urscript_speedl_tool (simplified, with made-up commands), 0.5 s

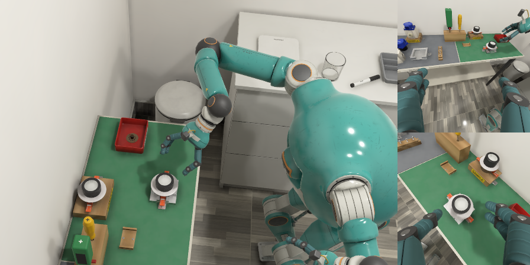R 14 1374 958, -53 78 -33, -70 -18 70, 79, tips 0 -49 145, 12 47 147, -12 47 147. L 301 1271 569, -76 58 30, 33 -5 94, 126, tips 0 75 145, 12 -74 147, -12 -74 147. Base. Camera 2305, 5 79 62, 100 -6 0

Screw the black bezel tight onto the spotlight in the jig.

right: speedl(in_tool([-0.002, 0.001, -0.009, -0.02, 0.09, 0.00]), a=5)
right: rq_move(95)
right: set_thumb([0.000, 0.000, 0.000])
right: set_index([0.000, 0.000, 0.000])
right: set_middle([0.000, 0.000, 0.000])
left: speedl(in_tool([0.000, 0.000, 0.000, 0.00, 0.00, 0.00]), a=5)
left: rq_move(0)
left: set_thumb([0.000, 0.000, 0.000])
left: set_index([0.000, 0.000, 0.000])
left: set_middle([0.000, 0.000, 0.000])
set_base([0.000, 0.000, 0.000])
